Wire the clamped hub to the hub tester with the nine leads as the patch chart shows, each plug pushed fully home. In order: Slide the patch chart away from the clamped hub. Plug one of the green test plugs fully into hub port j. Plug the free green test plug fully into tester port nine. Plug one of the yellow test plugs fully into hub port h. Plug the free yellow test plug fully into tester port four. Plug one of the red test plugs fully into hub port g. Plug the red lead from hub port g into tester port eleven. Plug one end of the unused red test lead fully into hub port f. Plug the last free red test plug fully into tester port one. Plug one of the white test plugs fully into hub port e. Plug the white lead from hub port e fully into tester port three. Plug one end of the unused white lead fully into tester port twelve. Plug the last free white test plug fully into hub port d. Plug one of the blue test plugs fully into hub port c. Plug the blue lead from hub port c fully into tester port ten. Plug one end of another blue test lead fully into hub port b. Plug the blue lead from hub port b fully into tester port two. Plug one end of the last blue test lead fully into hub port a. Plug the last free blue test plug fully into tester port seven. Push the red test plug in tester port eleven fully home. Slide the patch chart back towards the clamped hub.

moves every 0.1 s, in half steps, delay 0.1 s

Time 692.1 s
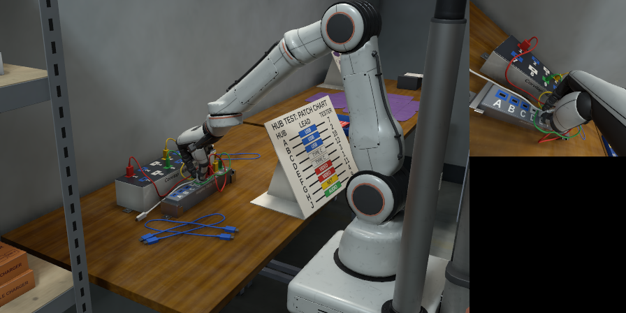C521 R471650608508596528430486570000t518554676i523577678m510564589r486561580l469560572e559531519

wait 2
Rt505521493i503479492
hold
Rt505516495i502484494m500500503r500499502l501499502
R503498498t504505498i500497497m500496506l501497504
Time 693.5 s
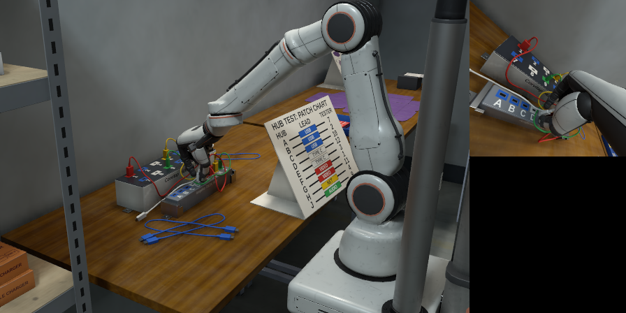C521 R472650608508596528430486570007t521546677i522587678m509561604r486557595l470555583e559531519

R503500501r499501500l500500501
hold
R502496499m499501501r500500499
R501494497
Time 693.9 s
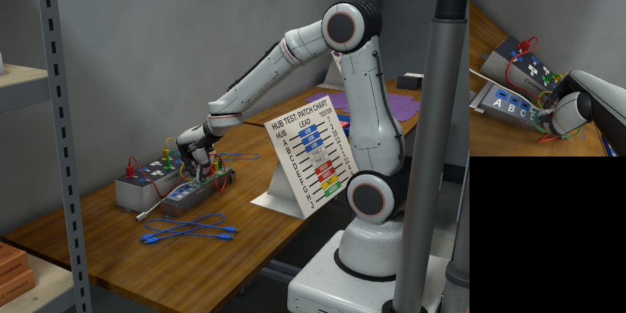C521 R472650608508596528430486570007t521546677i522587678m509562606r486557595l470555584e559531519

R498490497
R497482495
R495472493m500500499
R493464493
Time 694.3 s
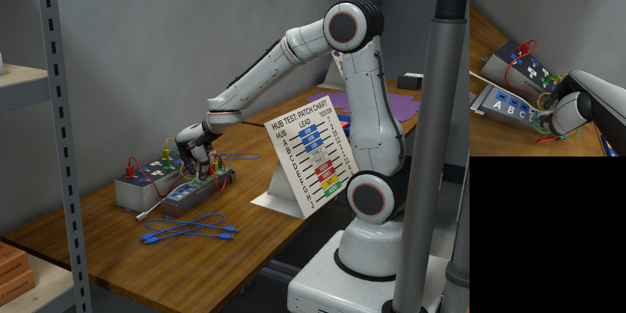C521 R471646607508596528430486570008t521546677i522587678m508562606r486557594l470555584e560530518

R492450491
R492436488
R493422490
R494416495
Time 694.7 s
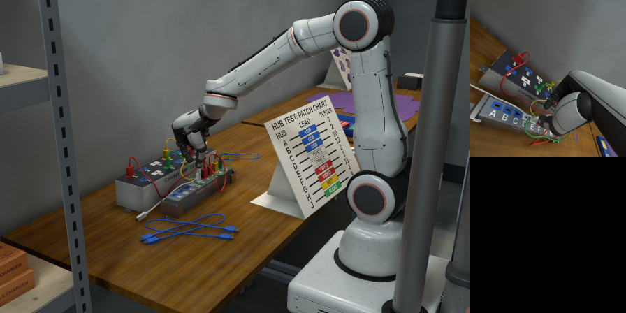C521 R469633605508596528430485570007t521546677i522587678m508562605r486557594l470555584e565529513

R497422495
R497434495
R498462497
hold
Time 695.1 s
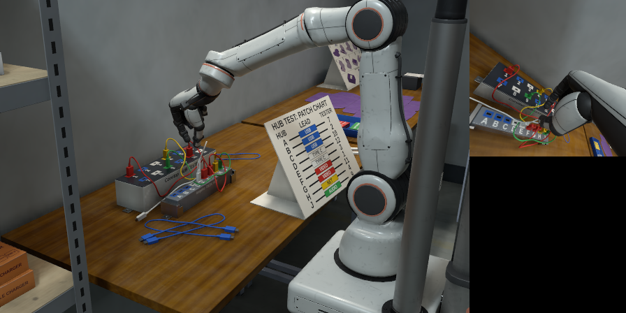C521 R468619604508596528430485570007t521546677i522587678m508562605r486557594l470555584e569528510

hold
R503500501
R502498499t500499500i499501500
R488486489501500497500
R468470474502500492500
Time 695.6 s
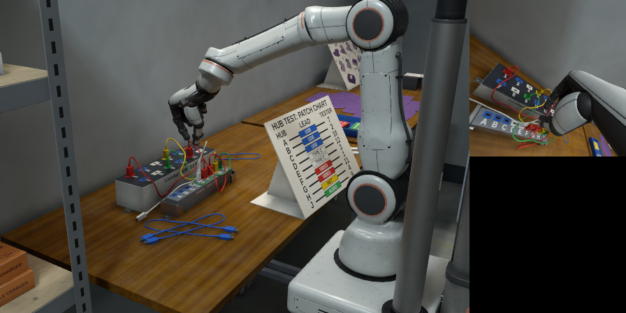C521 R467619604509596528430486570008t521545677i522587678m508562605r486557594l470555584e569528511

R444456456502502484500
R425454443501502480500
R412470434504500478500
R409496431504500478500
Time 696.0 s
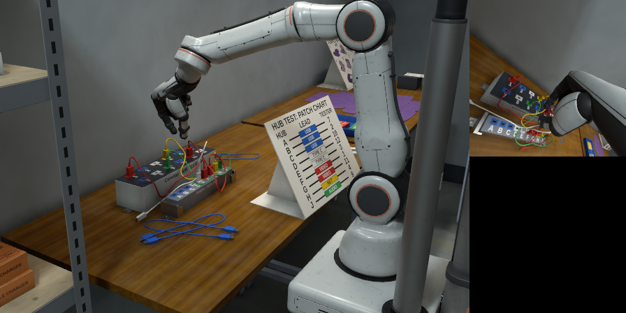C521 R454610594520594529430493571009t521545677i522587678m508562605r486557594l470555584e558530513

R419534439503500479500
R438570452503500483500i501500500
R452596462502500489500
R459606465500500490500
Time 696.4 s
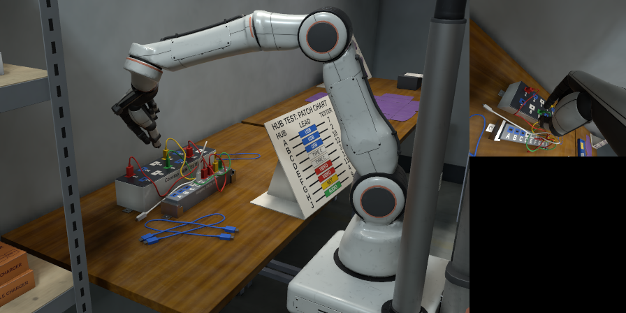C521 R439620582534589531430502571009t521545677i522587678m508562605r486557594l470555584e539537515

R466602472502500492500
R473592478501500494500
R484568484i499501500
R494544492
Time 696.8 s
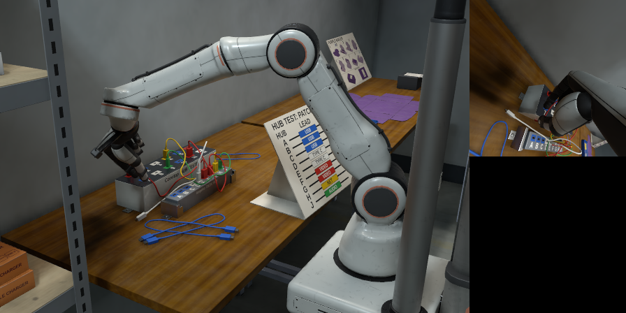C521 R431641576540586532430506571008t521545677i523587678m508562605r486557594l470555584e526545515

R499522496
hold
hold
hold
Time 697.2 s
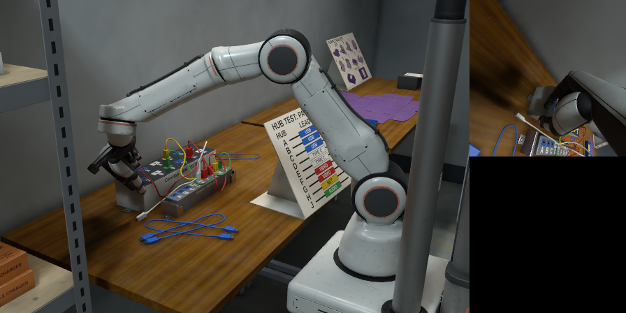C521 R430646575539586532430506571009t521545677i522587678m508562605r486557594l470555584e525545515

hold
hold
R504498502
hold
R502498503
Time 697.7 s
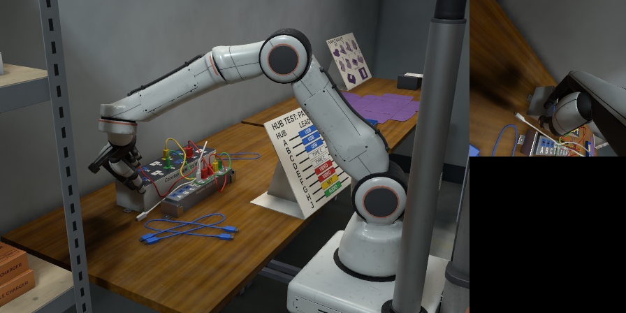C521 R431646576539587532430505571008t521545677i522587678m508562605r486557594l470555584e525545515

hold
R504498502i500501500
hold
R505502497504504502500
R508516483509516506500i499502500
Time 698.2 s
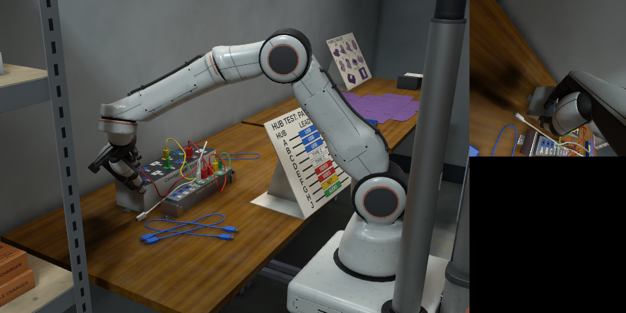C521 R431646576539587532430505571008t521545677i523587678m508562605r486557594l470555584e525545515

R510532472514522510500
R512544475516522509500i500501500
R515546483511516505500
R515548494506508501500
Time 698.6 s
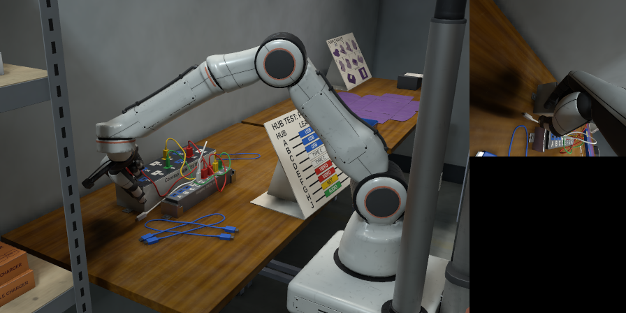C521 R432653571538586534442494581009t521545677i522587678m508562605r486557594l470555584e521549512

R514540503
R509530503
R506520501
R503516501
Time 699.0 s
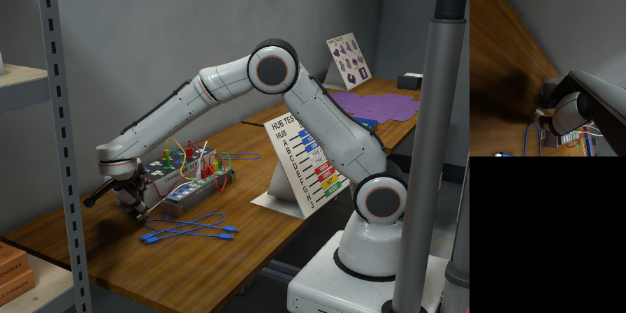C521 R434661571539585535443493582009t521545677i523587678m508562605r486557594l470555584e518551512

R503516501
hold
Rr499500499
hold
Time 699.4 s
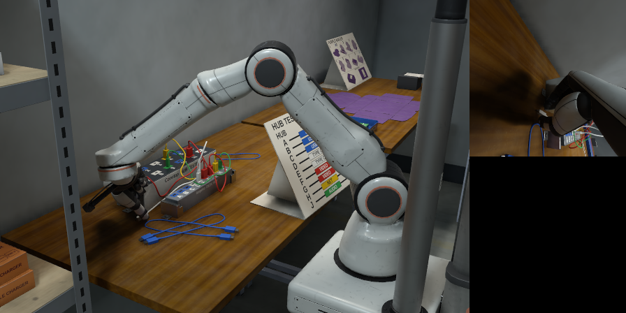C521 R433663570538585536443491581009t521545677i523587678m508562605r486557594l470555584e517552512

hold
R504502499506504491500r500501500
R501500497515504483500
R498502497511502488500r500501501
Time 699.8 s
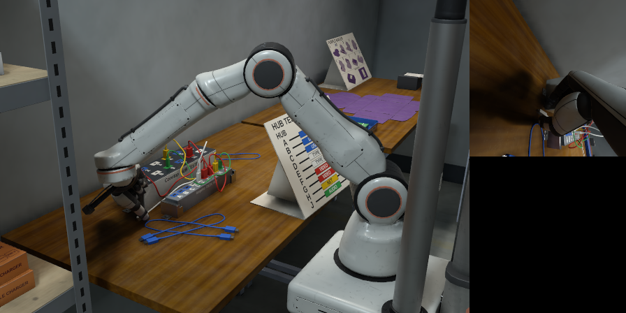C521 R434663570543581539443491582009t521545677i523587678m508562605r486557593l470555584e514555511

R502502499
R506502501
R503500501
hold
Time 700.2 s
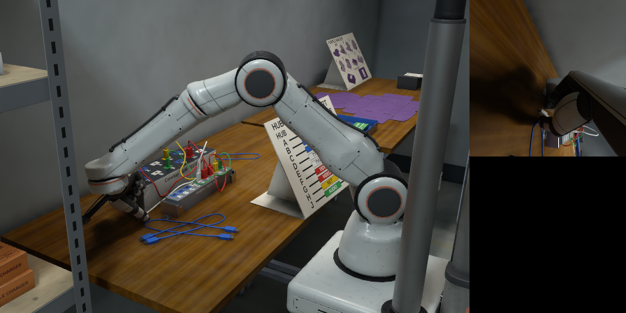C521 R434664570546578541443490582008t521545676i523587678m508562605r486557594l470555584e513556510

Ri499500500
Rt501500500
hold
Rt501504500i500496500
hold
Rt500504500i500495500
Rt500504500i500495500
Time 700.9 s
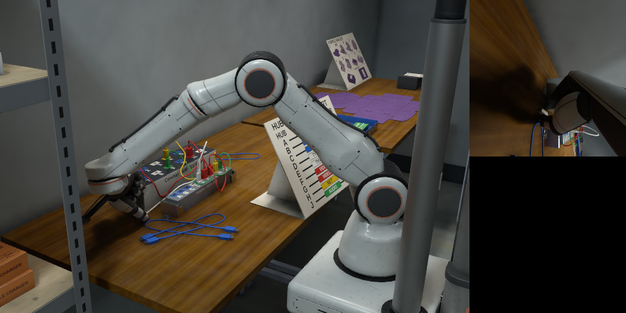C521 R434664570546578541443490582002t521549676i522583678m508562605r486557594l470555584e513556510

Rt500504500
Rt500504500i500495500
Rt500499500i500495500
Rt501504498i501495498m500500499r500500499
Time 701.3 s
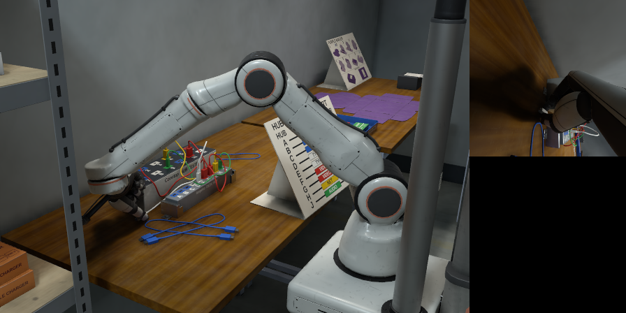C521 R434664570546578541443490582000t521551677i523579679m508562605r486557594l470555584e513556510

Rt502510497i502490496m501500495r500500496l501501497
Rt502516495i502488495l501501496
R503500501m500500495r500500496
Ri502487495m500500496r500500496l501501496
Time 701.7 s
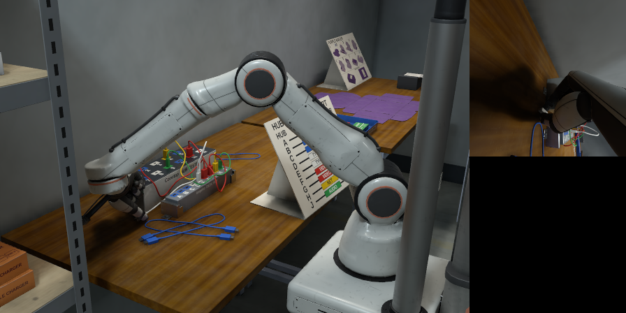C521 R434664570546578541443490582000t522553676i523578678m509562600r486557590l470556581e512556510

R503500501t501514496m500500496r500500496
Rm500500496r500501496l501501497
R503498501m500500496r500501496l500501497
R503500501m500500496r500501496l500501497
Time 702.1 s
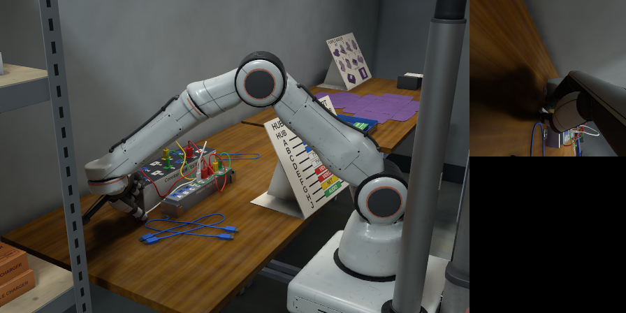C521 R434664570546578541443490582000t521553676i523578678m509563595r486558585l470558577e512556510

Rm500500496r500501496l500501497
R503498501m500500496r500501496l500501497
R503496501
R503494501m500501498r499502498
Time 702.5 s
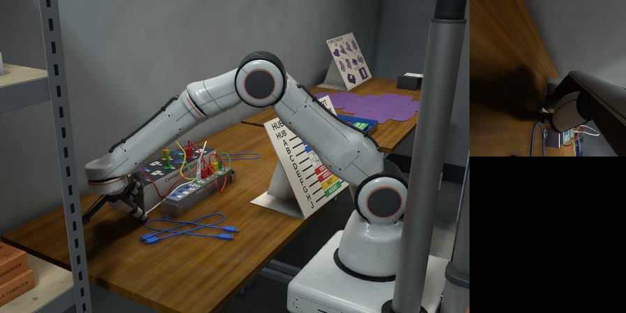C521 R434664570546578541443490582000t521553676i523578678m509563590r486559580l469559573e512556510

R503486501
R503478501
R503478501
R503488501
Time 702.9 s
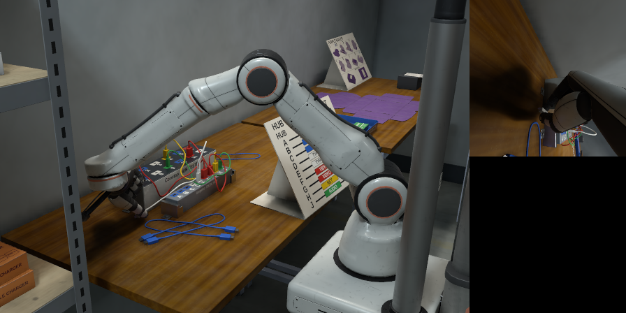C521 R434660570546579541443490582000t521553676i523578678m509564590r485560580l469559573e514555510

hold
hold
R502478503497498502500t502515495i503485495r500501499
R500454507493494507500t502516495i503484494
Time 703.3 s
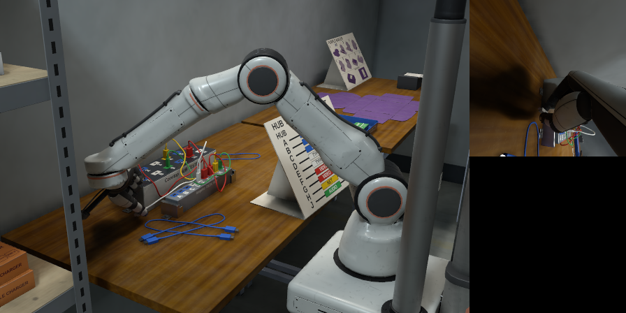C521 R434659570546579541443491581000t521553676i523578678m509564590r486560580l469559573e515554510

R500434517482484520500
R498430526471474529500
R499432530466472533500
R498442528466472528500
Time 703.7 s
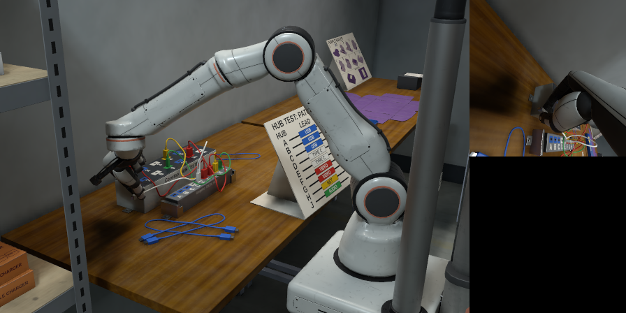C521 R432646574525592532432493573000t523553676i524578678m509564590r486561579l469559572e532540514

R494448526468474527500
R492462524473478524500
R495484518480484516500
R500502510488492511500
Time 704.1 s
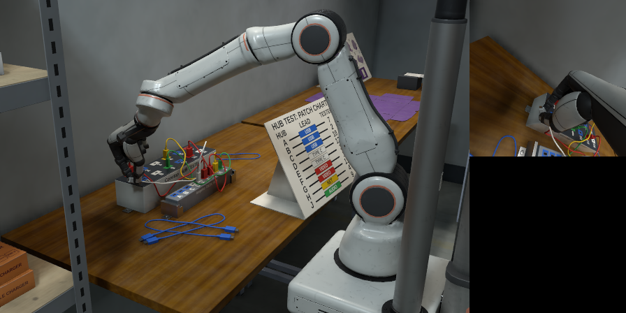C521 R429639578507599515421496562000t523553676i524578678m509564590r486561579l469559572e543536518

R501502504496498505500
hold
hold
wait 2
R503498498t499517494
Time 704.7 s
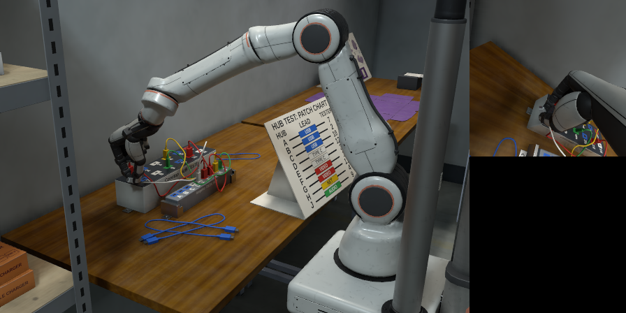C521 R429640579505599514421495561000t523553676i524578678m509564590r486561579l469559572e543536518

hold
hold
R504508502502500503500
R507516503503500508500
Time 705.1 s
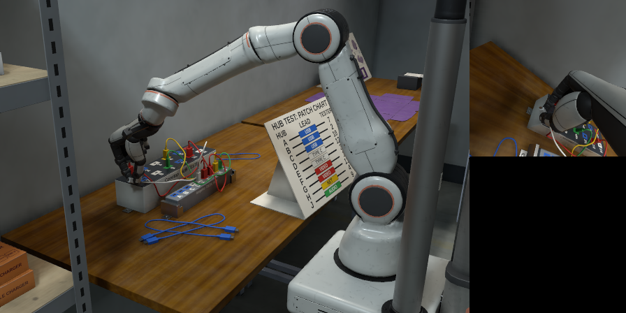C521 R429640579504599514421495561000t521553676i524578678m509564590r486561579l469559572e543535518

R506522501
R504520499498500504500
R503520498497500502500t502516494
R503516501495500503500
